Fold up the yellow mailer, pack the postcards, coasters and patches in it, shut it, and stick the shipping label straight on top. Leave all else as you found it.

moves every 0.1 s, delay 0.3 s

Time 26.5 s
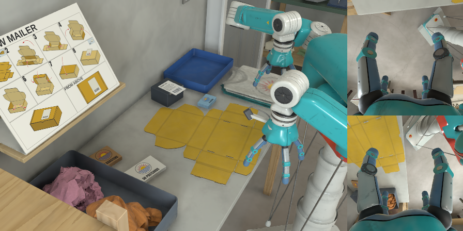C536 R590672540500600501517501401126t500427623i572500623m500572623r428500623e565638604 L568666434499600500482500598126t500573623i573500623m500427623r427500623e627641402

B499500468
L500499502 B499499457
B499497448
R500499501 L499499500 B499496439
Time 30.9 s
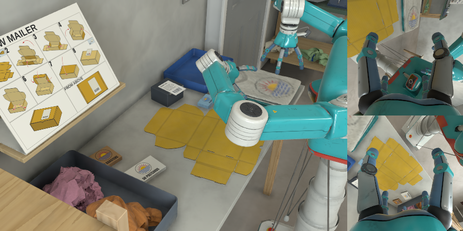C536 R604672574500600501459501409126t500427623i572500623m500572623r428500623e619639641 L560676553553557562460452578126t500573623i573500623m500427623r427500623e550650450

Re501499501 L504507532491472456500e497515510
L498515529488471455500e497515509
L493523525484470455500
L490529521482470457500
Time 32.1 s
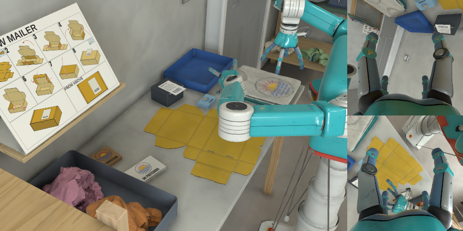C536 R604672574500600501459501409126t500427623i572500623m500572623r428500623e619638641 L554693585497534594459585468126t500573623i573500623m500427623r427500623e546660465

Re501500500 L506522476478478486500e501492513
L509521472478480488500e501495513
L510517469479482490500e501491510
L512513468479485492500e502491512
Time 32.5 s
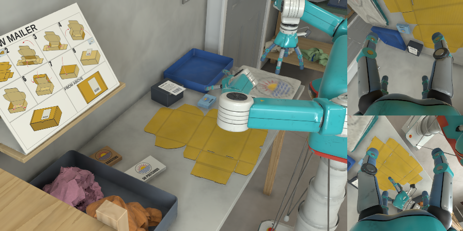C536 R604672574500600501459501409126t500427623i572500623m500572623r428500623e619638641 L553706578478566572508574434126t500573623i573500623m500427623r427500623e546655471

L513511468479486494500e501495511
L512507469481488496500
L511503470483490497500
L511502472484491498500
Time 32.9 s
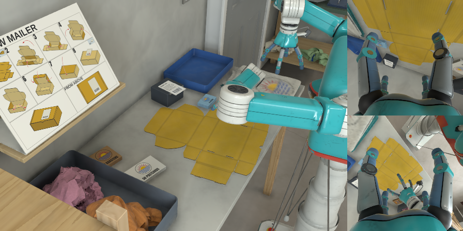C536 R604673574500600501459501409126t500427623i572500623m500572623r428500623e619638641 L558715563476588540537547420126t500573623i573500623m500427623r427500623e546652475

L509500476485492499500
L507498480488494499500e501499505
L506497483491496499500
L505497486493497500500
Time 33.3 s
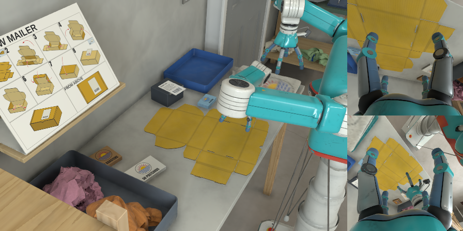C536 R604672574500600501459501409126t500427623i572500623m500572623r428500623e619638641 L563717550476596513552524418126t500573623i573500623m500427623r427500623e547649479

L504497491495498500500
L503499496497499500500
L501499499
hold
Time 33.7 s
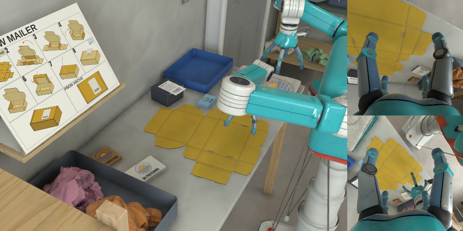C536 R604672574500600501459501409126t500427623i572500623m500572623r428500623e619638641 L565716543477597499557513419126t500573623i573500623m500427623r427500623e547648480

hold
hold
hold
hold
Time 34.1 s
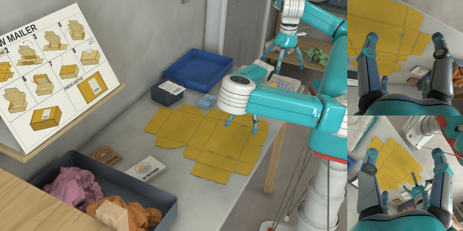C536 R604672574500600501459501409126t500427623i572500623m500572623r428500623e619638641 L565716543477597497558511419126t500573623i573500623m500427623r427500623e547648481

L501498499
hold
hold
L501498500
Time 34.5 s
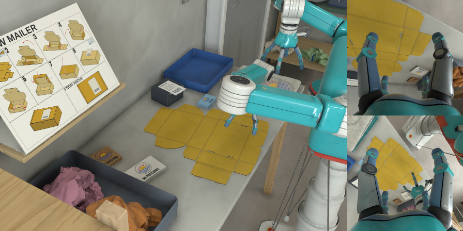C536 R604672574500600501459501409126t500427623i572500623m500572623r428500623e619638641 L565716543477597497558511419126t500573623i573500623m500427623r427500623e547648481

hold
R496506501500502500500t500507500i494500500m500494500r506500500e501501502 L504503504t500493500i493500500m500507500r507500500
R484524506500508500500t500512500i488500500m500488500r512500500e503503506 L512513514t500488500i488500500m500512500r512500500
R474538511500513500500t500511500i489500500m500489500r511500500e501513507 L517520521t500489500i489500500m500511500r511500500
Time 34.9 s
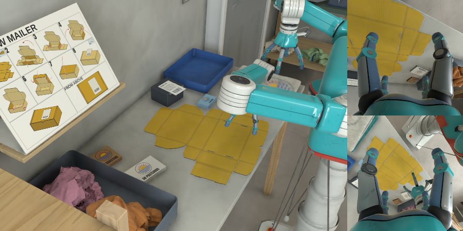C536 R604672574500600501459501409126t500427623i572500623m500572623r428500623e619638641 L566716543477597497558511419126t500573623i573500623m500427623r427500623e547648481

R477535511500512501500t500509499i490500499m500490499r510500499 L513515516t500491500i489500500m500511500r511500500
R489518505500506501500t500506500i490500500m500490500r510500500 L506505506t500494500i489500500m500511500r511500500
R498502499t500505500i489500500m500489500r511500500 Lt500495500i489500500m500511500r511500500
Rt500505500i488500500m500488500r512500500 Lt500495500i489500500m500511500r511500500
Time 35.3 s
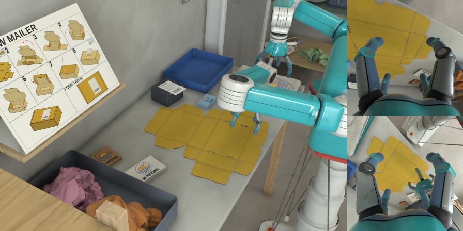C536 R596684577501600501447501415108t500439623i561500624m500561624r439500624e620641643 L570723549477597497558511419108t500561623i561500623m500439623r439500623e548652489

R501498500500500500500t500506500i489500500m500489500r511500500 Lt500494500i496500500m500504500r504500500
Rt500507500i496500500m500496500r504500500 L500499500t500493500i496500500m500504500r504500500
Rt500508500i495500500m500495500r505500500 Lt500492500i497500500m500503500r503500500
Rt500509500 Lt500497500i489500499m500511499r511500499
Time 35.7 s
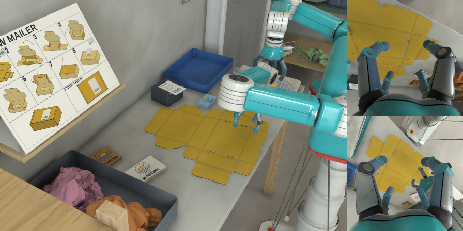C536 R594687578500600501444501417088t500446623i548500623m500548623r452500623e619644644 L571723550477597497558511419089t500554624i548500624m500452624r452500624e548653491

Rt500502500i490500499m500490499r510500499 Lt500501500i498500500m500502500r502500500
Rt500501500i499500500m500499500r501500500 Lt500499499i496500499m500504499r504500499
R491505505500504500500t500505499i494500499m500494499r506500499 Lt500497500i503500500m500497500r497500500
R474517514500510500500t500503500i503500500m500503500r497500500 Lt500497500
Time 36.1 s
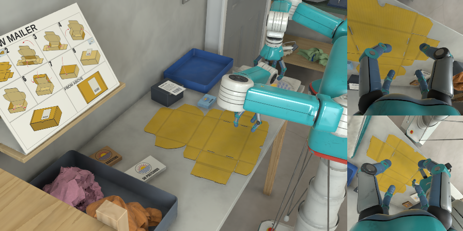C536 R594687578500600501444501417075t500455623i543500623m500543623r457500623e619644644 L571723550477597497558511419077t500547624i544500623m500456623r456500623e548653491

R462525520500514500500
R458527521500515500500
R461529519500516501500 Li501500500m500499500r499500500
R466533515500516501500
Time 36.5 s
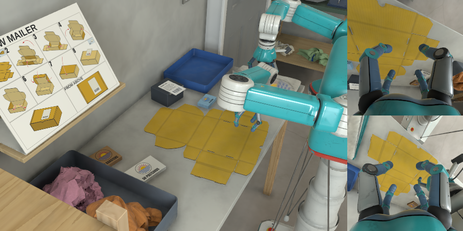C536 R588691581501600501438501421066t500459623i538500623m500538623r462500623e619646645 L571723550477597497558511419075t500545623i543500623m500457623r457500623e548653491

R470539511500517501500 L505503504
R474544506500517501500 L510512512
R478547503500516501500e492525488 L515518518
R481549503500514501500e493524488 L517519520
